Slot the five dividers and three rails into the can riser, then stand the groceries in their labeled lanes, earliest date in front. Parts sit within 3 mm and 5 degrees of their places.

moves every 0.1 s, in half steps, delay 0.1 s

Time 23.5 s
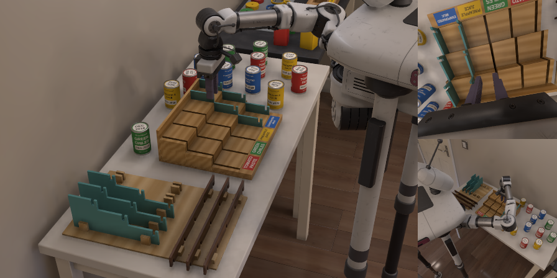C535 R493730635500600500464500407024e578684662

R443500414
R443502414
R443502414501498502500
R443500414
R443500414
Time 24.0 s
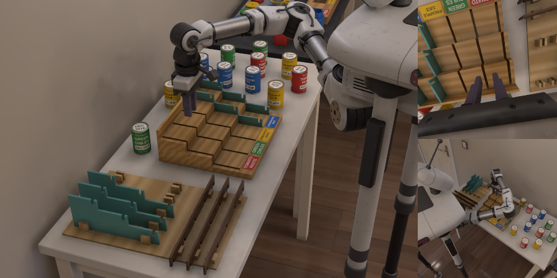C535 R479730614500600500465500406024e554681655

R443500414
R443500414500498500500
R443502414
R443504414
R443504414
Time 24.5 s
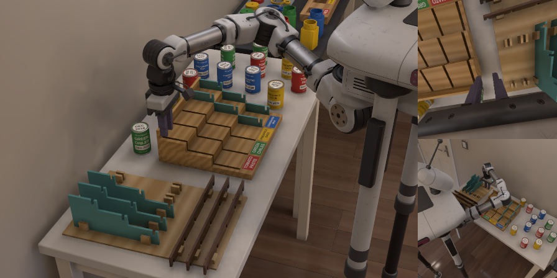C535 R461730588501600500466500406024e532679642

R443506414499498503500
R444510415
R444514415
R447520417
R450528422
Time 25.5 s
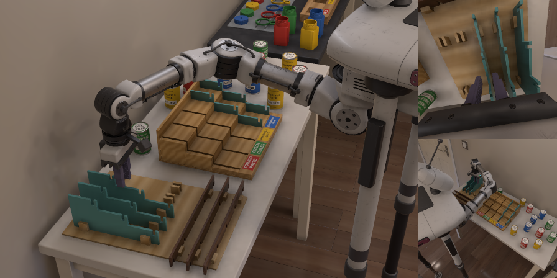C535 R437742551500600500467500406024e504687610

R501500502
hold
R500510500
R500530500
R500542500
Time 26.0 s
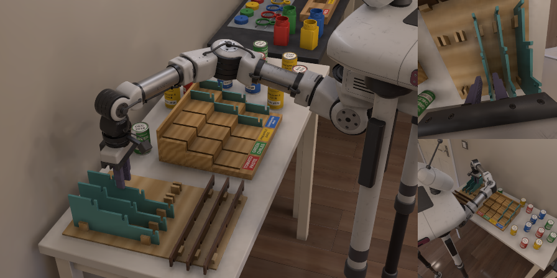C535 R437743551500600500468500405024e504687610

R501540502
R500526500
R500512500
hold
hold
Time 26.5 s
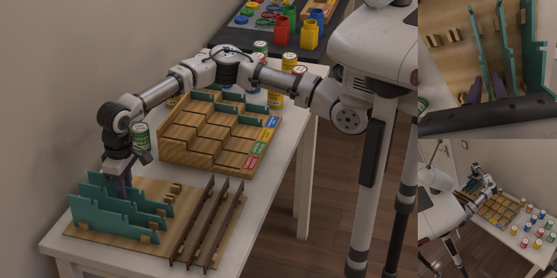C535 R437751551500600500468500405024e504691611

hold
R500500500500500500476
hold
hold
hold
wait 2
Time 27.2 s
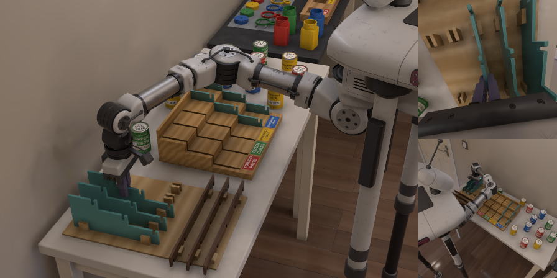C535 R437751551500600500468500405006e504691611

hold
hold
R500482500
R500454500
R506426504
R513408513e517448507
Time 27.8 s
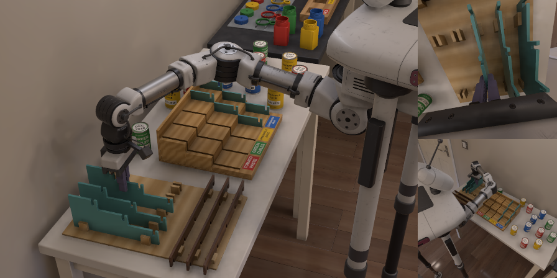C535 R437745551500600500468500405005e504689610

R520402527
R531408540
R542424555
R550438567
R555450574500502500500
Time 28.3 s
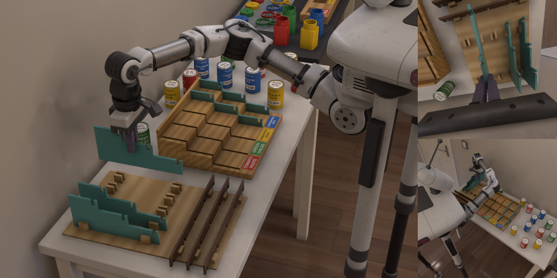C535 R445721561500600500468500405005e511676617

R559464579
R560476583
R562484585499502498500
R562490585
R563496586501502497500
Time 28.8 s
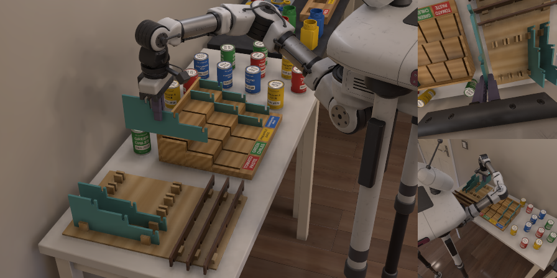C535 R460713581499600500466499406005e529672636

R563500586
R563502586
R563506586500502500500e588510548
R562510585e588512542
R562514583
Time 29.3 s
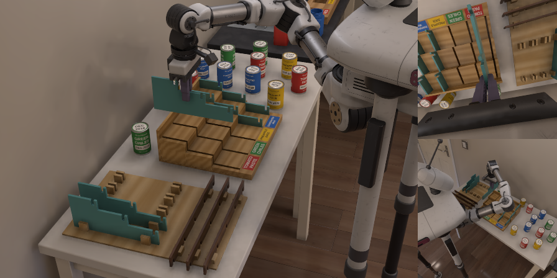C535 R479713607499600500465500406005e552674652

R562520583
R558530579499502498500
R552544571
R536552551
R520550527
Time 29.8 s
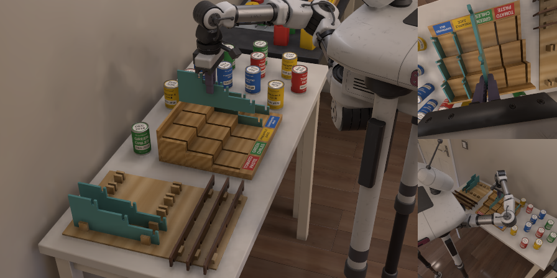C535 R494721626500600499464499407005e574682661

R507536508
R501516502
hold
R500500500
hold
R498506501
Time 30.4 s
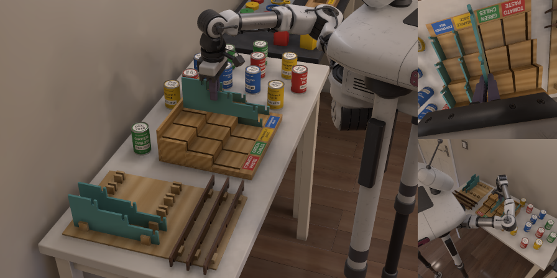C535 R496728630500600500464500407005e578687662

R496518501
R494532502
R494544502
R496552501
R496556501
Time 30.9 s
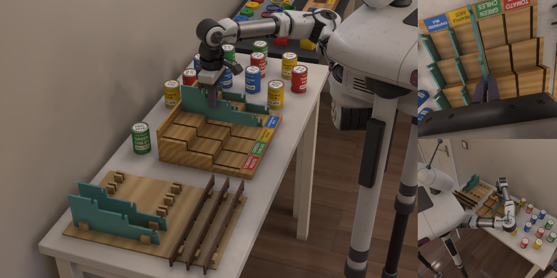C535 R495735630500600500464500407005e578690663

R497554503501500502500
R498544501
R500532500
R500528500
R501520502
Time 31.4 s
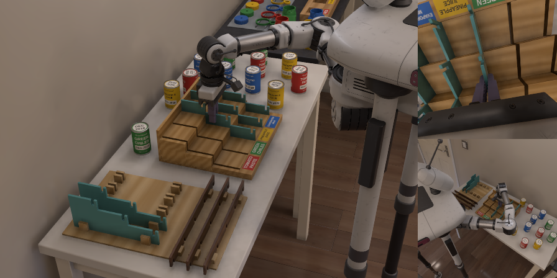C535 R495748630499600500464500407005e578696664

hold
R500504500
hold
hold
R500504500499500498519
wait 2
R500504500
